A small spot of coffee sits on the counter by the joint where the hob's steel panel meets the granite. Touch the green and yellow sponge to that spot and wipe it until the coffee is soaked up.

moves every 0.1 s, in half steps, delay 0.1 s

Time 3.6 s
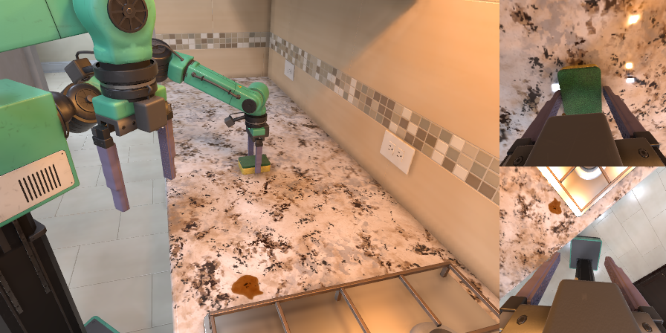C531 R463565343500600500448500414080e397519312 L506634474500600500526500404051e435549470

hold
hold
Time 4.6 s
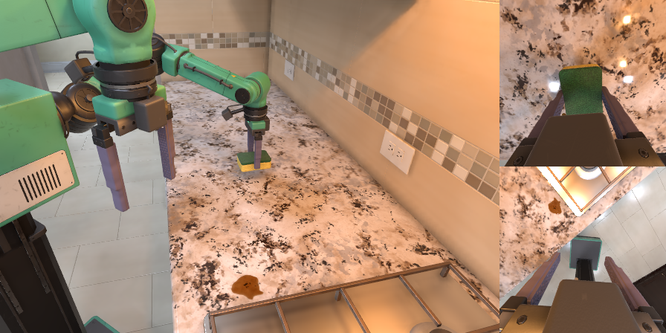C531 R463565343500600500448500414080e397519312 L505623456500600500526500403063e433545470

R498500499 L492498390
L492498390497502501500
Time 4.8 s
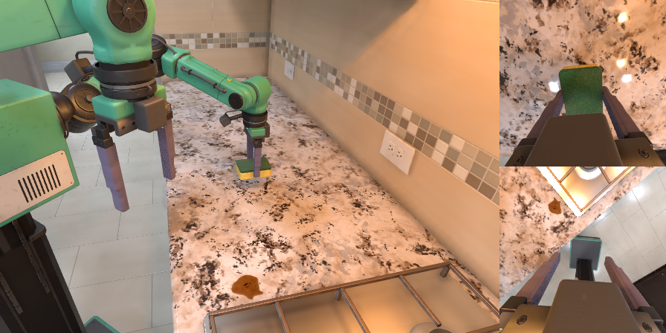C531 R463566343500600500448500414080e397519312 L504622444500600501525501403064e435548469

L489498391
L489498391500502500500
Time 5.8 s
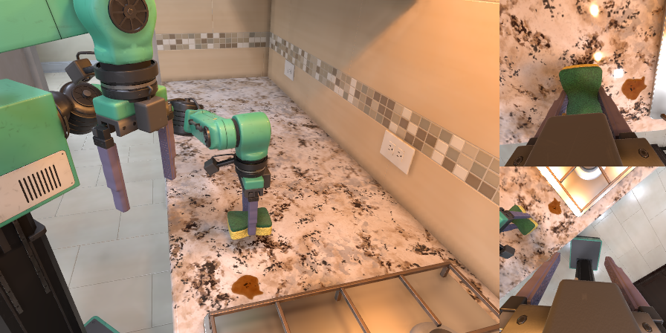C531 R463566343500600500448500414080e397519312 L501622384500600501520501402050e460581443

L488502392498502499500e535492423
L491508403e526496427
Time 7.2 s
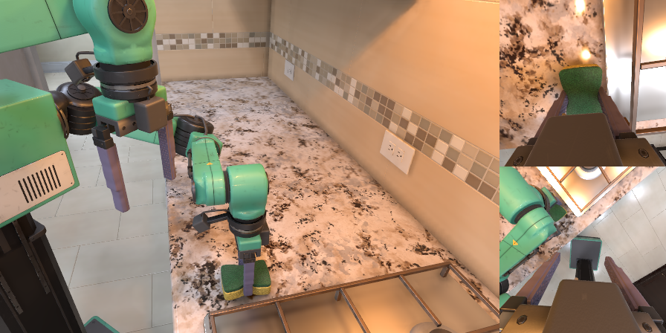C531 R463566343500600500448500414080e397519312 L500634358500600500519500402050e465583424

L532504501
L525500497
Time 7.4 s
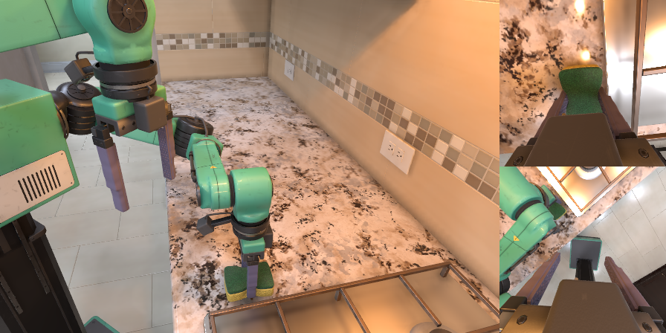C531 R463565343500600500448500414080e397519312 L503634359500600500519500402050e466583422

L507500492
L483500490
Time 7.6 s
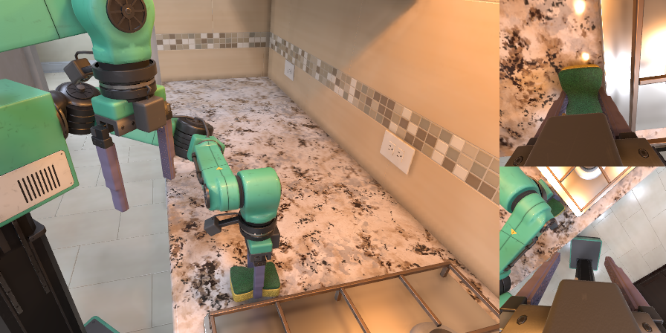C531 R463566343500600500448500414080e397519312 L504634358500600500519500402050e466583421

L461500488
L450500490
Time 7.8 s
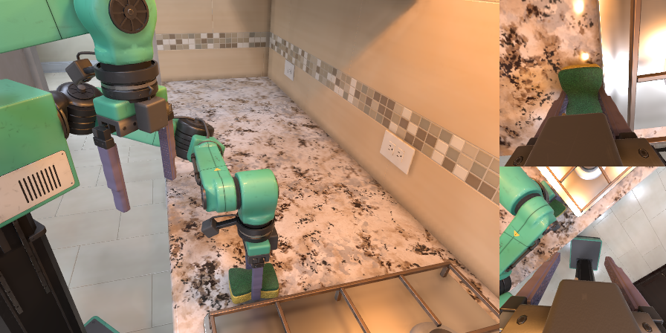C531 R464566343500600500448500414080e397519312 L501635357500600500519500402050e465584422

L450498493
L465500500
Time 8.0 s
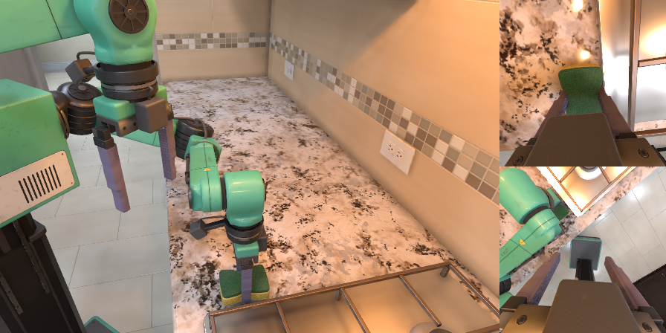C531 R463566343500600500448500414080e397519312 L496634356501600500519500402050e465584423

L487500506
L514500511
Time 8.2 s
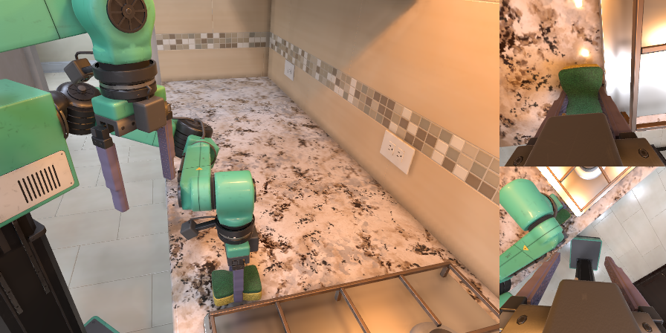C531 R463565343500600500448500414080e397519312 L495634356500600500519500402050e465585424

L534500514
L545500511
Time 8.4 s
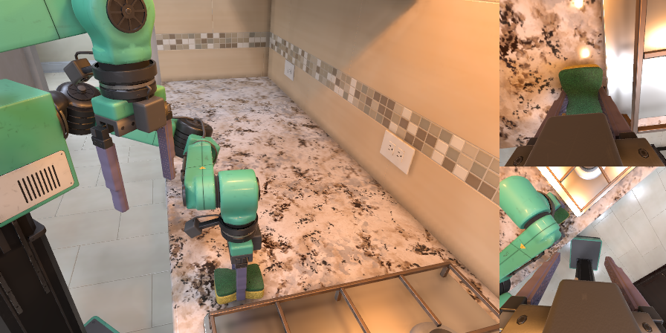C531 R463566343500600500448500414080e397519312 L498634358500600500519500402050e465584424

L544500505
L527500498
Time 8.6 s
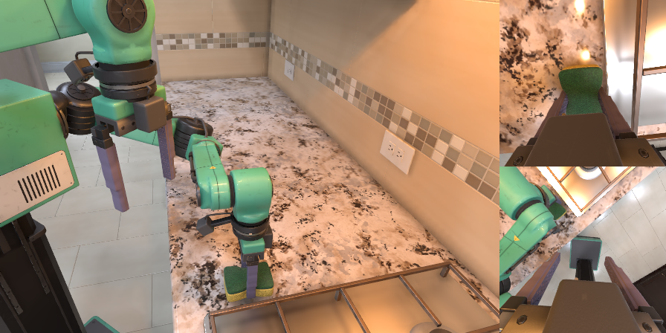C531 R463566343500600500448500414080e397519312 L503634359499600500519500402050e465583422

L505500491
L481498489
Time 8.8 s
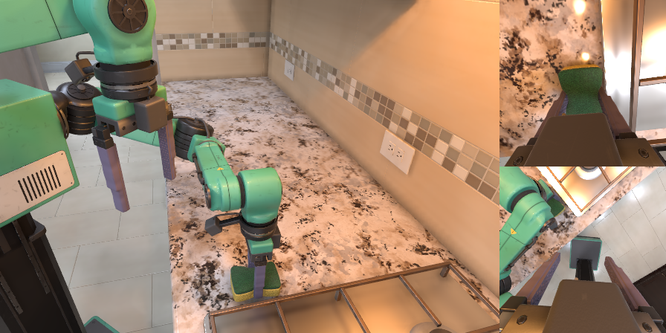C531 R463566343500600500448500414080e397519312 L505635358499600500519500402050e466583421

L459498487
L450500490
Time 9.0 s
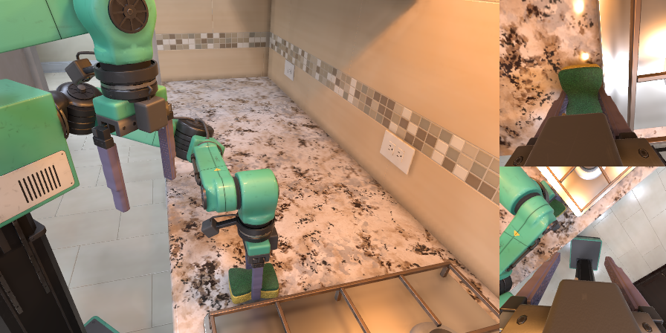C531 R464566343500600500448500414080e397519312 L501634357500600500519500402050e465584422

L452500494
L467500501
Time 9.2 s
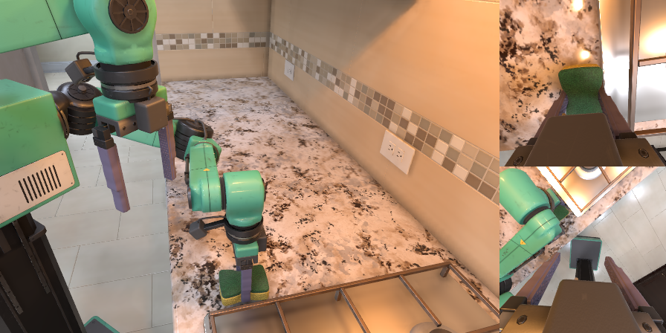C531 R463566343500600500448500414080e397519312 L496634356501600500519500402050e465585423

L487500506
L514500511
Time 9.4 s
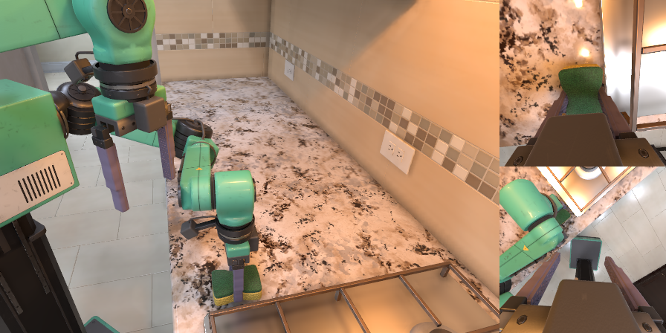C531 R463565343500600500448500414080e397519312 L495634357500600500519500402050e465585424

L532498513
L528486515
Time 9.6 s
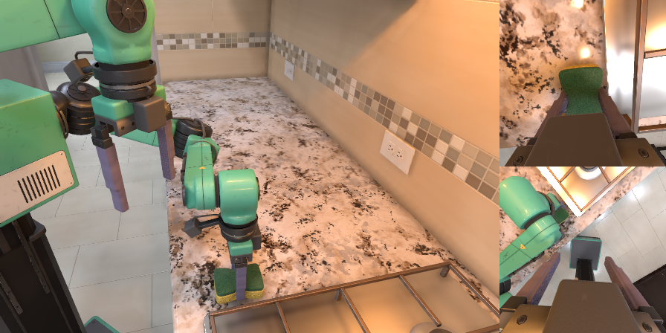C531 R463565343500600500448500414080e397519312 L498634358500600500519500402050e465584424

L516472519e505480510
L509462538
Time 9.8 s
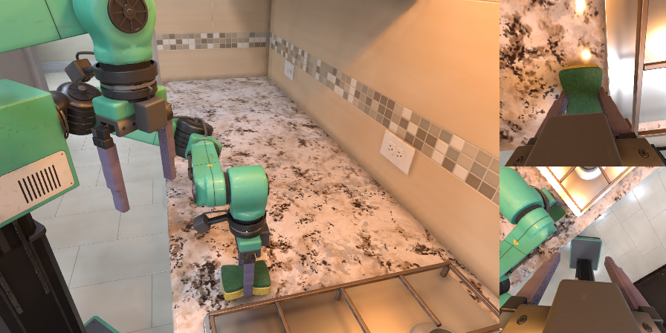C531 R464566343500600500448500414080e397519312 L500632360500600500519500402050e465583425

L502458558
L497462573
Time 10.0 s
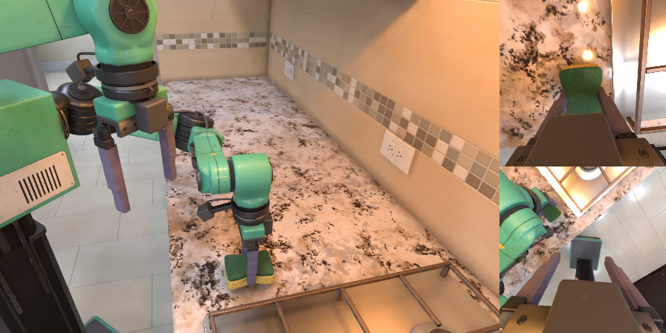C531 R464566343500600500448500414080e397519312 L501627366500600500519500402050e465580431

L494470579500498500500
L494480564
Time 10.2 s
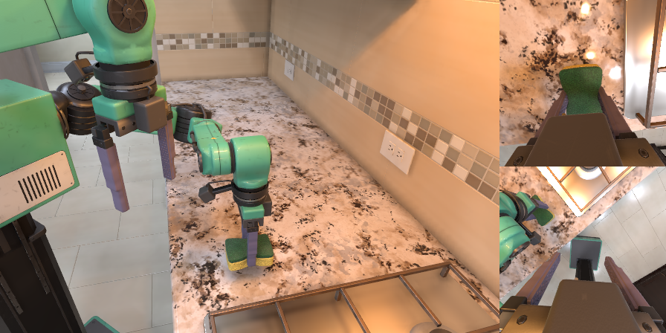C531 R463565343500600500448500414080e397519312 L501624375500600499520499402050e463578438

L496486542
L497492520
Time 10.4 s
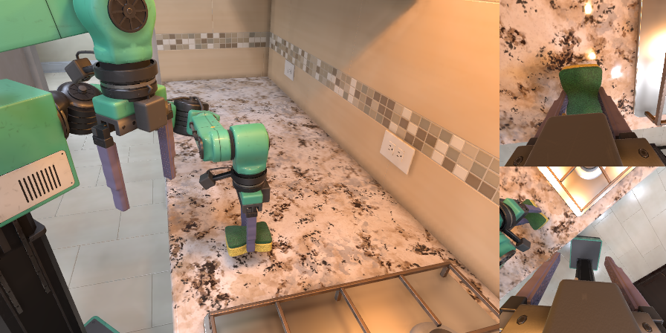C531 R463566344500600500448500414080e397519312 L501623380500600499520499402050e461577443

hold
hold
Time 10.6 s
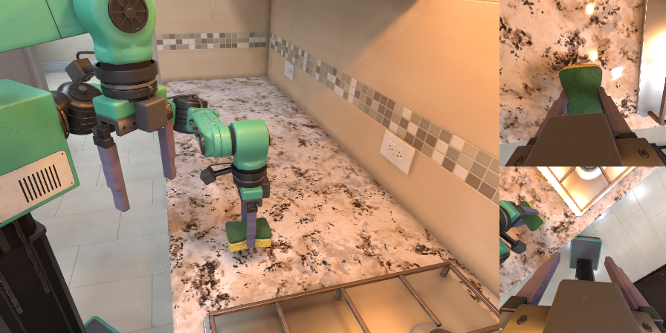C531 R463566343500600500448500414080e397519312 L501623381500600499520499402050e461577443

hold
L498498515
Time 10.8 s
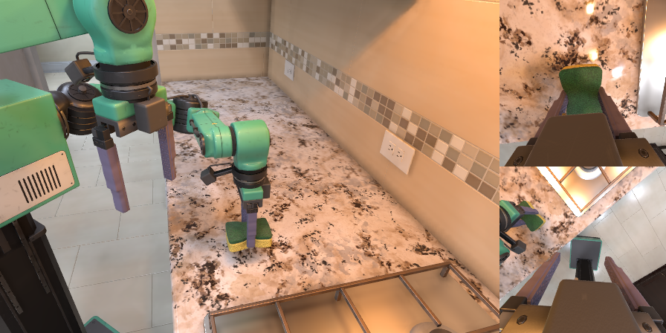C531 R463566343500600500448500414080e397519312 L501623381500600500520500402050e461577443

L498498534
L500498558500498500500
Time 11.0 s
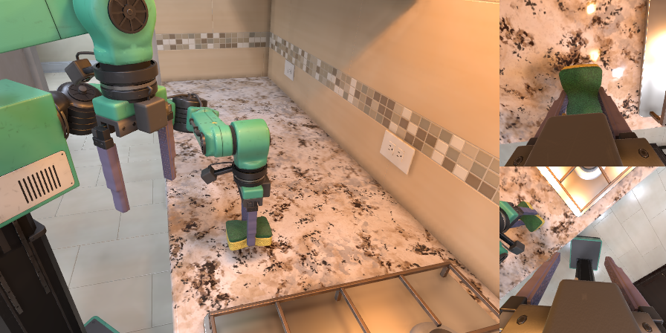C531 R463566343500600500448500414080e397519312 L501623384500600500520500402050e460576446

L502498578
L502498593502498501500
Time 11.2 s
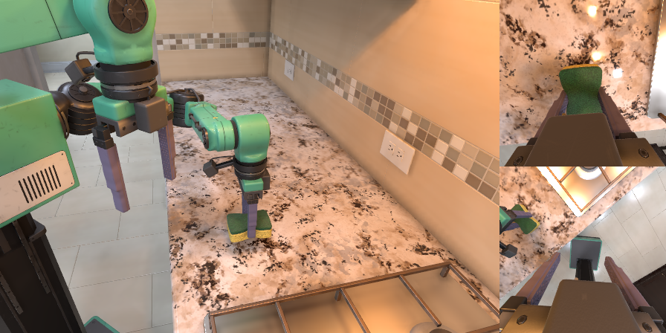C531 R463566343500600500448500414080e397519312 L501623393500600500521500402050e456573452

L501498602
L502498604500498500500
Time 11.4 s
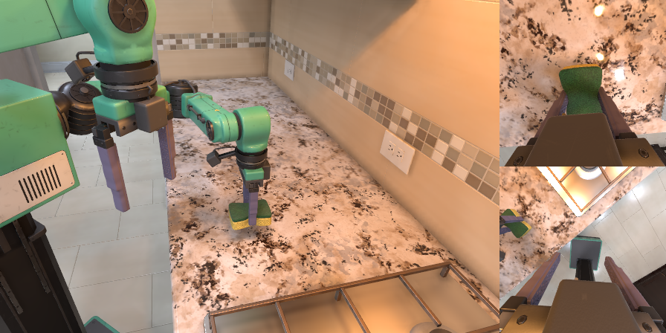C531 R463566343500600500448500414080e397519312 L502623404500600500521500402050e451569459

L502496604500496500500
L505496604
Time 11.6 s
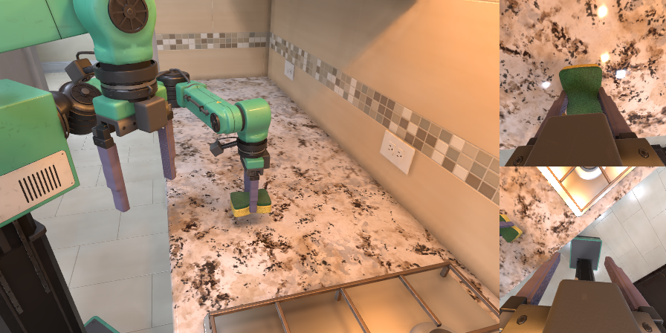C531 R463566343500600500448500414080e397519312 L502623415500600499523500403050e446563465

L505498604
L502498604501498498500
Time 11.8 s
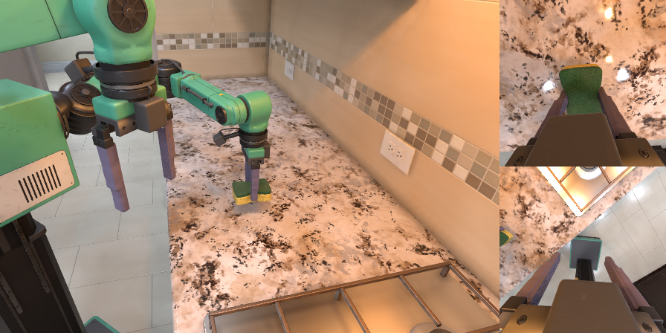C531 R463566343500600500448500414080e397519312 L503623427500600499523500403050e441558468

L502498604501496498500
L502496604
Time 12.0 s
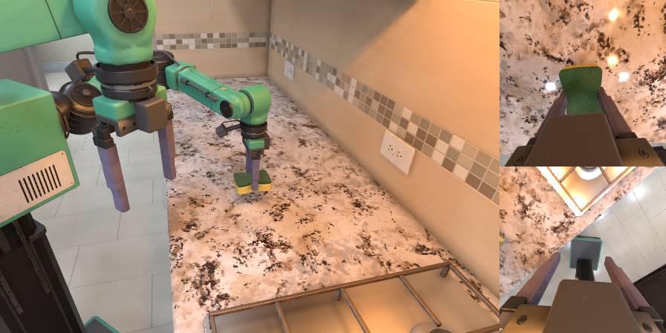C531 R463566343500600500448500414080e397519312 L504623439500600499524499403050e436553470

L503496603502498501500e478492510
L503498603e484496507
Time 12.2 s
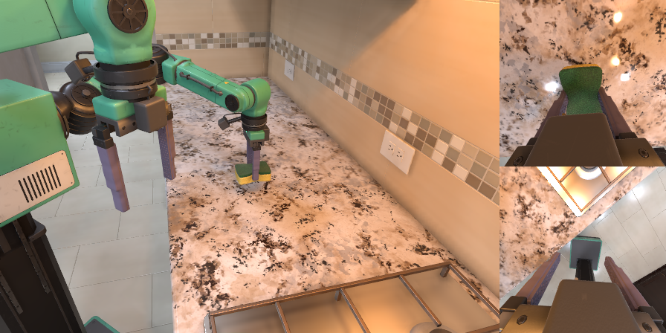C531 R463566343500600500448500414080e397519312 L504622450500600499525499403050e433552471

L504502598503498499500
L502508585
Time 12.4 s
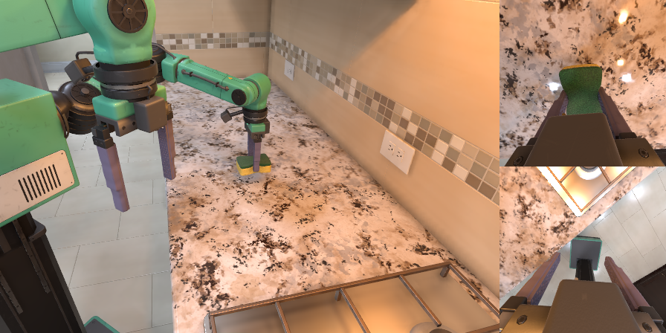C531 R463566343500600500448500414080e397519312 L505623461500600500526500403050e431551472

L502516567500498500500
L501530545500498500500
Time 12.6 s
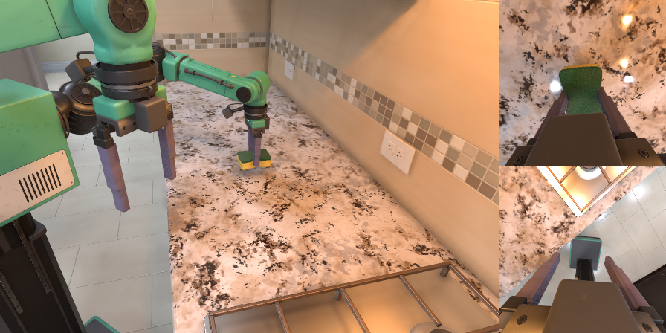C531 R463566343500600500448500414080e397519311 L505625469500600499526499404050e432551472

L498540529
L499538518
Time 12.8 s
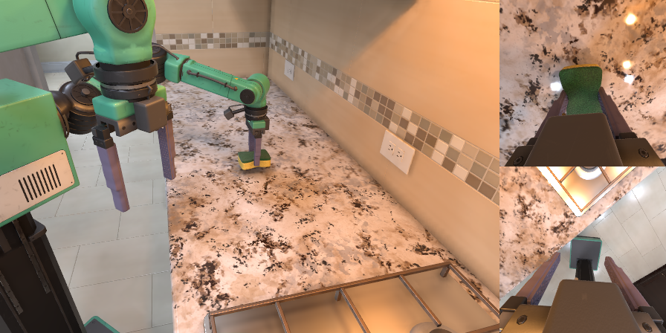C531 R463566343500600500448500414080e397519311 L505629473500600499527500404050e433552471

L498528511
L497514505
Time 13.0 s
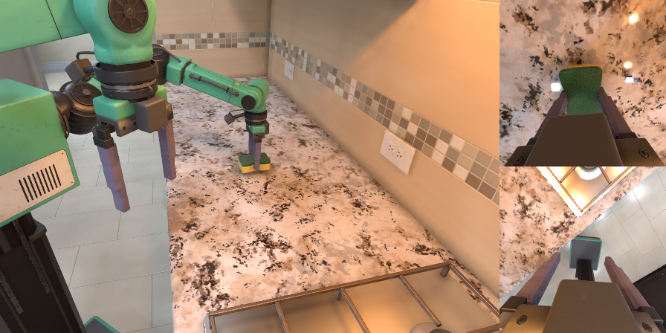C531 R464566343500600500448500414080e397519311 L506633474500600500527500404050e433553471

hold
hold
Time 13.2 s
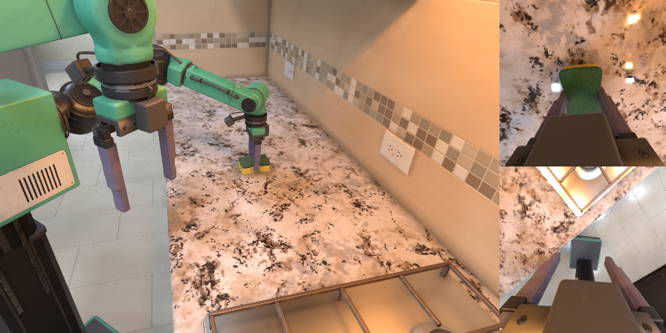C531 R463566343500600500448500414080e397519311 L506634474500600500527500404050e433553471

L498498499
hold
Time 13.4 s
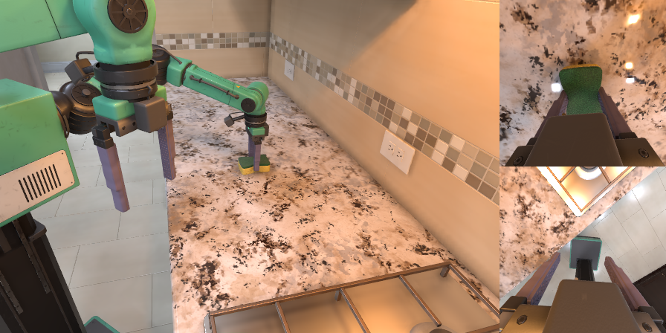C531 R463566343500600500448500414080e397519311 L506634474500600500527500404050e433553471

L498498499500500500530
hold
